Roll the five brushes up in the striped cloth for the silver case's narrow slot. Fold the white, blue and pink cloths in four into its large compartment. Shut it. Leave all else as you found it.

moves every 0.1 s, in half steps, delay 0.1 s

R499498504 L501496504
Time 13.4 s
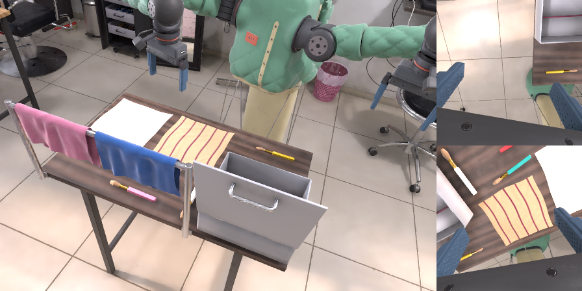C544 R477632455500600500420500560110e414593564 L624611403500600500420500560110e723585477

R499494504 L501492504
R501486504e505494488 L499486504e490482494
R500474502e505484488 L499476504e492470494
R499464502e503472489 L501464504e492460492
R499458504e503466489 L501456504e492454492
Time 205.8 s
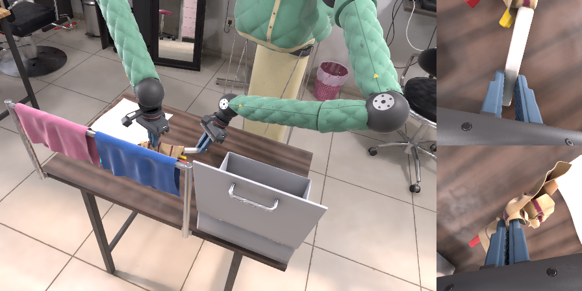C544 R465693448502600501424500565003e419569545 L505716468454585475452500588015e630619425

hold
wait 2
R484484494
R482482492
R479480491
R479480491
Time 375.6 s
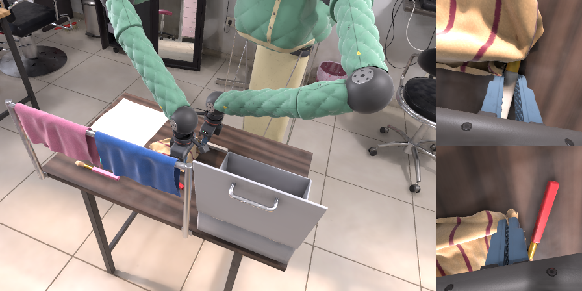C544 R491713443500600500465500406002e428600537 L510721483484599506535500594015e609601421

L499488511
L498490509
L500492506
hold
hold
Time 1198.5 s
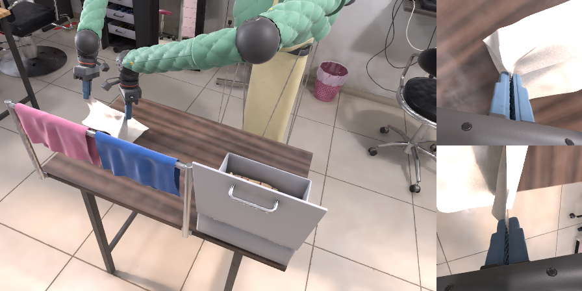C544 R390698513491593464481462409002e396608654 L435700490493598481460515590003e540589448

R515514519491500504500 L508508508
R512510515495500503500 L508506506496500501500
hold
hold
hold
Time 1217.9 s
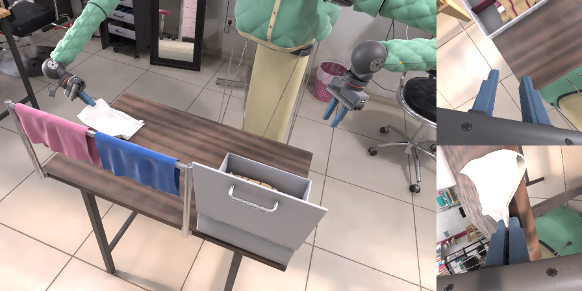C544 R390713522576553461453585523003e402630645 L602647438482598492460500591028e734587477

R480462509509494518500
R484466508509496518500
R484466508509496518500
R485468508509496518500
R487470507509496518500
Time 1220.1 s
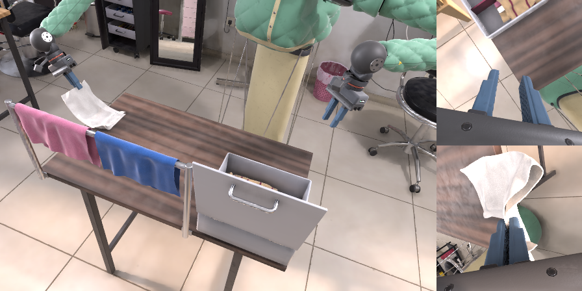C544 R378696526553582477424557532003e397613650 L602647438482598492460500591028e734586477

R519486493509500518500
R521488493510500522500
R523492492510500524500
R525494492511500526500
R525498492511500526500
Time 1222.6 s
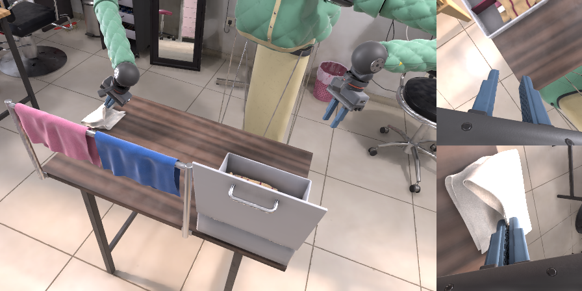C544 R409705512449583522424444534003e397616612 L602647438482598492460500591028e734586477

R510512498505500513500
R510510498505500511500
R506508500504500509500
R504506501504500507500
hold
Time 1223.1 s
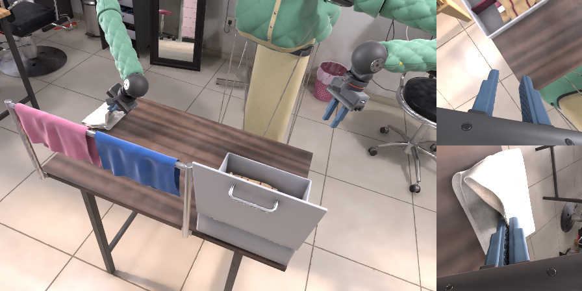C544 R411708511440576526431434531003e399619605 L602647438482598492460500591028e734586477

hold
hold
hold
R502502500501500504500
R505508497502498510500
R507514496505498513500
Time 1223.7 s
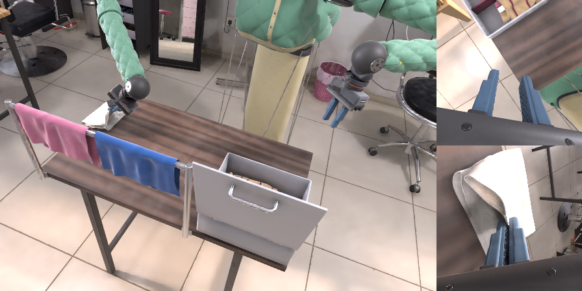C544 R411709511439574527432433530003e399620603 L602647438482598492460500591028e734586477

R507518496506498515500e514514457
R507522496506498515500e514514457
R505522497506496515500
R506520499505496511500
R502514501504498507500
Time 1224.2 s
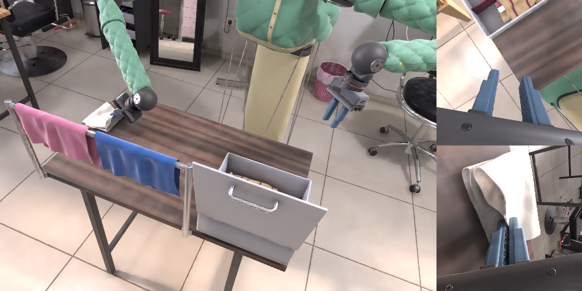C544 R413715509429564529441423525003e402624595 L602647438482598492460500591028e734587477

hold
R500500502500500502500
hold
hold
hold
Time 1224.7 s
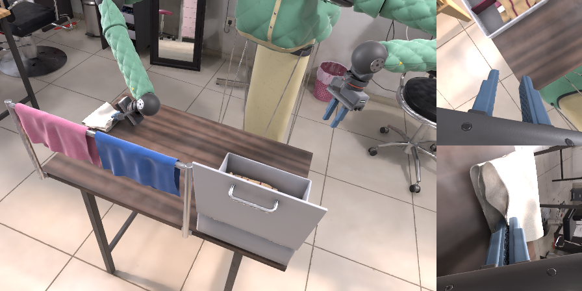C544 R414717509426560530444420523003e403625593 L602647438482598492460500591028e734587477

R499498502500500500510
hold
hold
hold
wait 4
R514494498
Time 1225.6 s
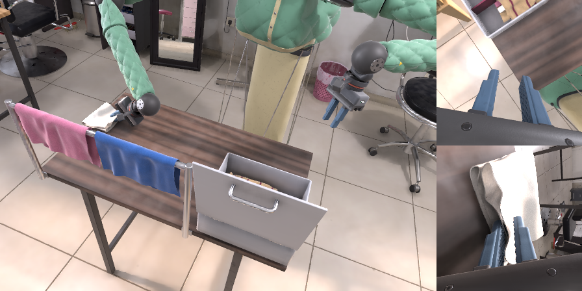C544 R414717509426560530444420523013e403625593 L602647438482598492460500591028e734587477

R529490493500500502500
R532484490
R527478491500500500500
R519472495496500491500
R515468500491500482500e490484517
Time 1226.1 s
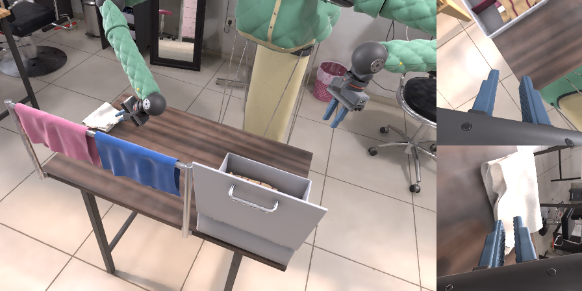C544 R420713506426560530444420522013e405626590 L603647438482598492460500591028e734587477

R509466504490500476500e485478529 L499496504
R507464502489500474500e485480531
R507470502489500474500e488486532
R505474503489500474500
R503480503490500476500
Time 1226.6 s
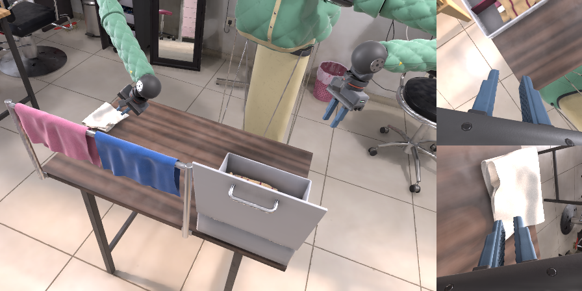C544 R422706506439576524430435528013e400621599 L602647438482598492460500591028e734587477

R499482504489500474500
R495482505489500474500
R491480506489500474500
R490482509490500476500
R488484509490500476500
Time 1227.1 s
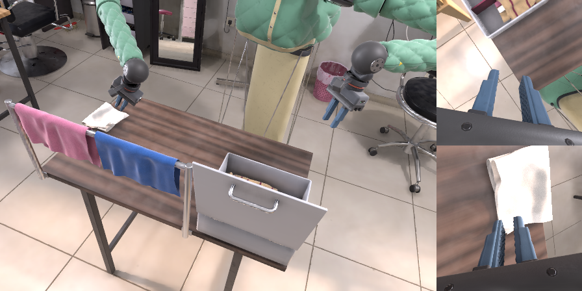C544 R422701507461591515416458534013e397618611 L602647438482598492460500591028e734586477

R482484511489500474500
R480486511489500474500e493486545
R478488512490500476500e495486536
R478490510490500476500
R480492511490500478500
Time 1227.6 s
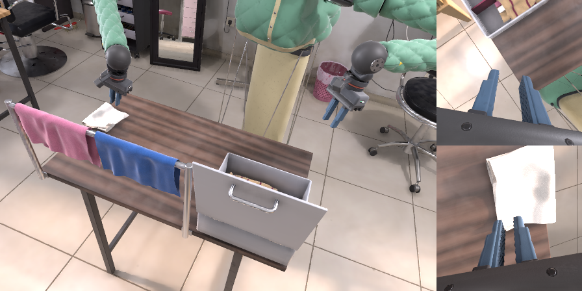C544 R417698509482598507409481537013e395614623 L602647438482598492460500591028e734586477

R480494511491500482500
R480494509494500485500
R482496509495500487500
R487496507495500489500
R489498507496500493500
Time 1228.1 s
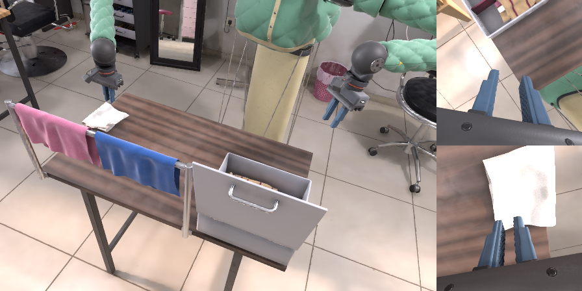C544 R412697511497600501407497537013e395613632 L602647438482598492460500591028e734586477

hold
hold
hold
R493498506497500495540
R482498509495500489540
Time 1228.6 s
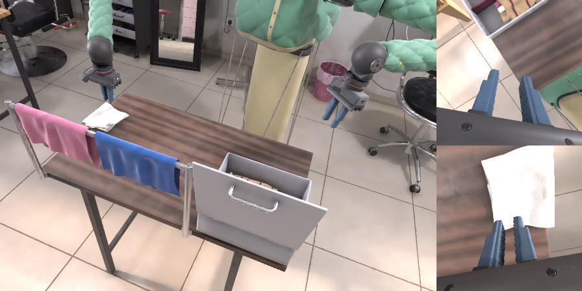C544 R411697511500600500407500537013e395613634 L602647438482598492460500591028e734586477

R472500513494500483540
R469500514490500478527
R461504516489500474500
R459506517488500470500
R459508517488500470500
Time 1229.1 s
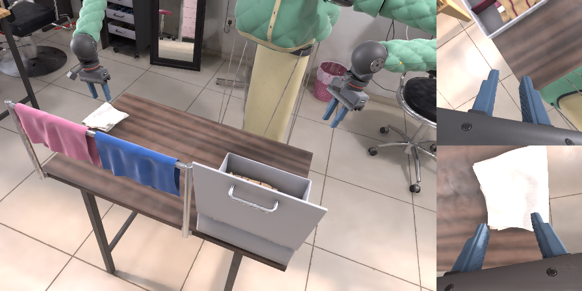C544 R403698514519598492409520536055e396613641 L602647438482598492460500591028e734586477

R459508517486500470500
R463508516486500469500e504512507
R463508516486500469500
R463510516486500469500
R465514515486502470500
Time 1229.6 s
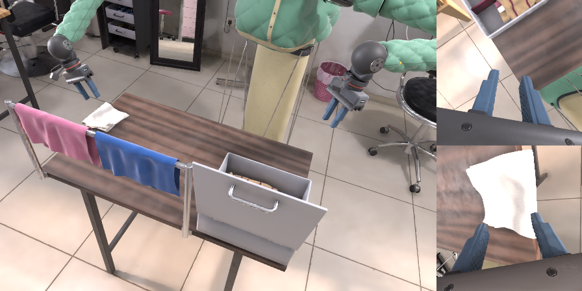C544 R393700518543588482418547533055e397615646 L602647438482598492460500591028e734587477

R465516515486502470500
R465520515488500470500
R467524515488500470500
R472528511486502469500
R484530508486502470500
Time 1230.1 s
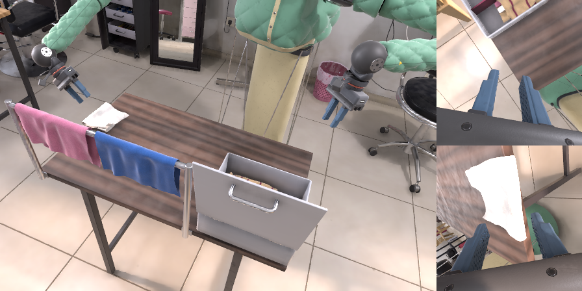C544 R383706522568568472437573525055e399624644 L602647438482598492460500591028e734587477

R493530504488502470500
R500530500489500474500
R504530499490500478500e516542450
R508528500491500482500e513536453
R508524498494500483500
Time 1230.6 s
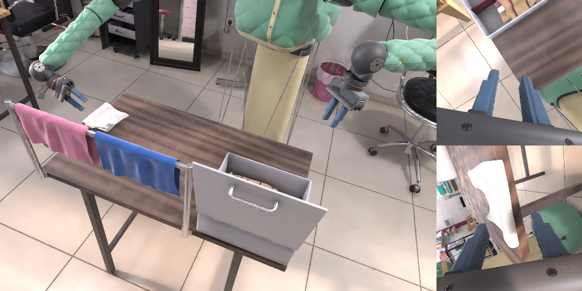C544 R381715522582546465457589518055e403636635 L602647438482598492460500591028e734587477

R508522498495500487500
R508514498496500491500
hold
hold
hold
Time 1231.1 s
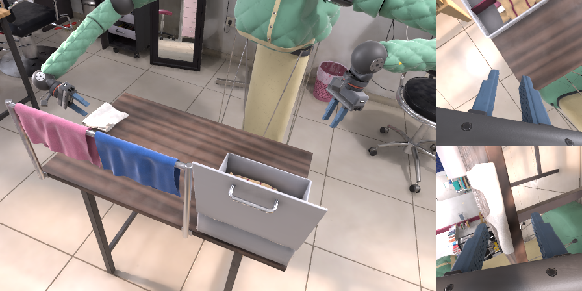C544 R383720521586537464466593514055e406642630 L602647438482598492460500591028e734587477

hold
R516500496
R532502488
R543504483
R545504482
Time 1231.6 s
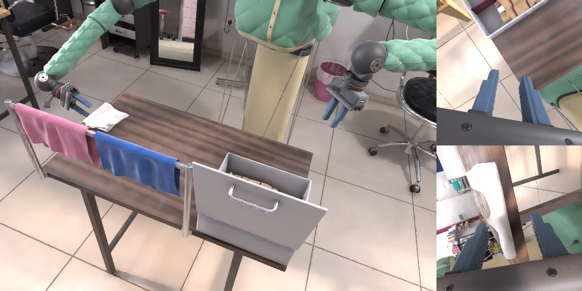C544 R387720519586537464465593514055e406642631 L602647438482598492460500591028e734587477

R542506485
R532504490
R519500493
hold
hold
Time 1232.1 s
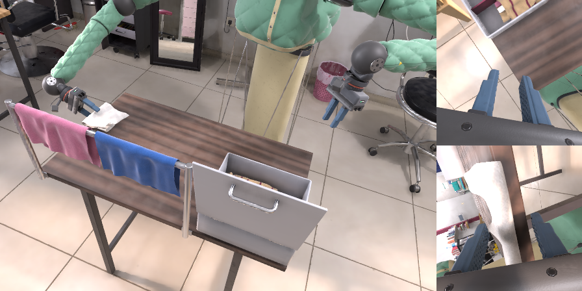C544 R395721516585538464465593514055e407644632 L602647438482598492460500591028e734587477

hold
R500498502500500500497
Re498498486
R500496502500500500497
R500496502
R500498502500500500497
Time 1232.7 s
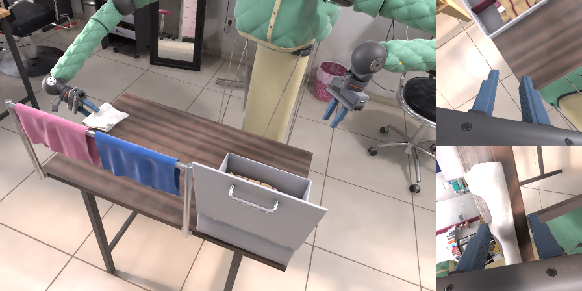C544 R395721516585538464465593514049e407643632 L602647438482598492460500591028e734587477

hold
R500496502500500500497
hold
R500496502498500500497
hold
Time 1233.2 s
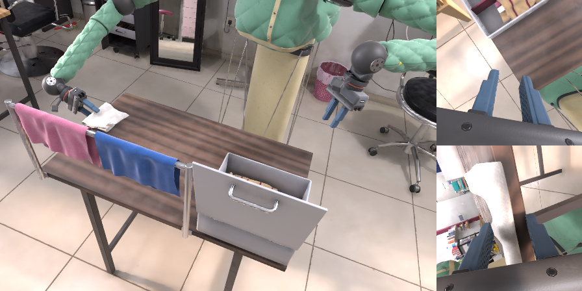C544 R395721516585538464465593514040e407643632 L602647438482598492460500591028e734587477

R501498504500500500497
hold
R500498502500500500497
hold
R502498501500500500497
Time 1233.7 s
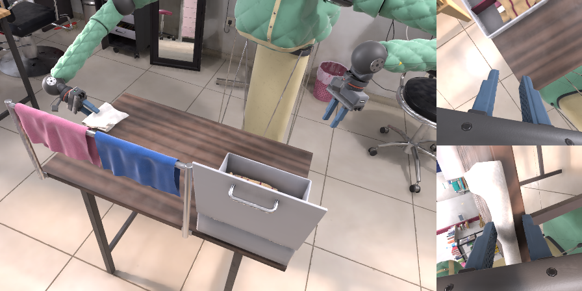C544 R395721516585537464465593514034e407643632 L602647438482598492460500591028e734587477

hold
R500496502500500500497
hold
R500498502500500500497
R500498502
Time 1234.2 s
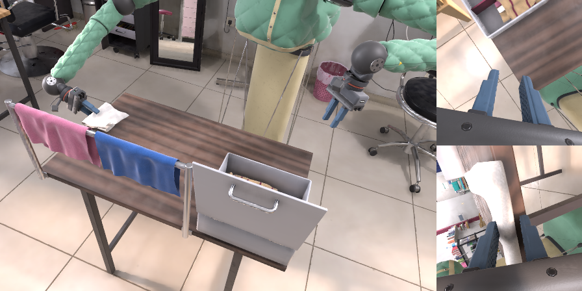C544 R395721516585538464465593514025e407643632 L602647438482598492460500591028e734587477

R500498502500500500497
hold
R500498502500500500497
hold
R502496501498500500497
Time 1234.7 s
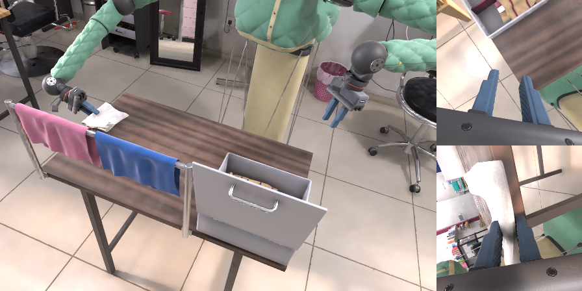C544 R395721516585538464465593515019e407643632 L602647438482598492460500591028e734587477

hold
R500498502500500500497
hold
R500498502500500500497
R500496502
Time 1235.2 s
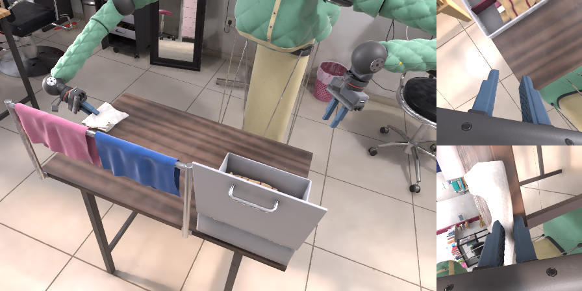C544 R395721516585537464465593514013e407643632 L602647438482598492460500591028e734587477

R500496502500500500497
hold
R500498502500500500497
hold
hold
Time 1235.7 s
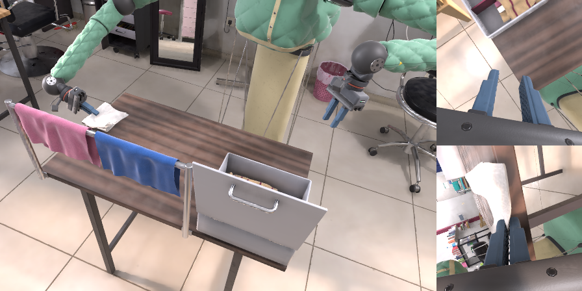C544 R395721516586537464466593514004e407643632 L602647438482598492460500591028e734587477

hold
hold
R500500502500500500507
hold
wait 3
R499494504501500504500
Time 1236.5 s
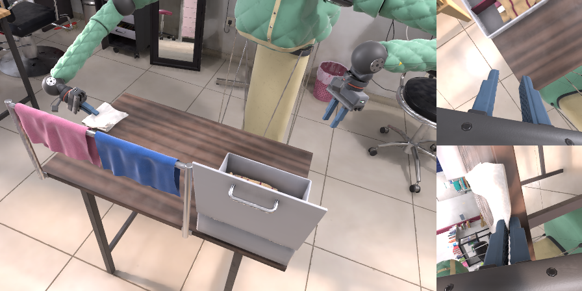C544 R395721516586537464466593514004e407644632 L602647438482598492460500591028e734587477

R499490504501500506500
R497486503502500508500
R499484502502500508500
R499480502504500507500
R497480505504500509500
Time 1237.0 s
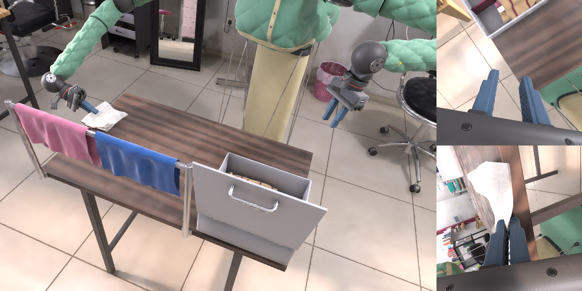C544 R394719516584541465462591515004e406641634 L602647438482598492460500591028e734587477

R499478504504500509500
R499476502504500509500
R499474502505500511500
R499474502503500512500
R499474502503500514500
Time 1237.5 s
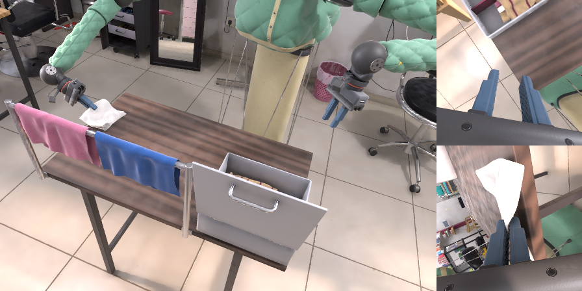C544 R394713516580550467454587519004e403635638 L602647438482598492460500591028e734587477

R500472502505500513500e488470501
R502470501505500513500e487470499
R502468501506500515500e490476501
R504468501506498515500
R506466499506498517500
